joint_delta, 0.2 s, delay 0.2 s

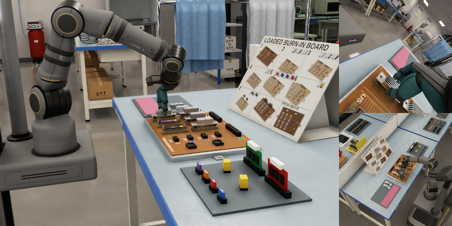R joints 59 19 48 107 25 70 -112, 411 0 848, 1 2 -100, 0 100 2, 16, tips 13 25 104, 18 54 104, 3 54 104. Torso joints 395. Base. Camera 119 -1230 1185, 24 94 -26, 97 -25 -3

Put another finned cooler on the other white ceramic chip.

R499499500497499505503488t500499500i500501500m500501500 T499
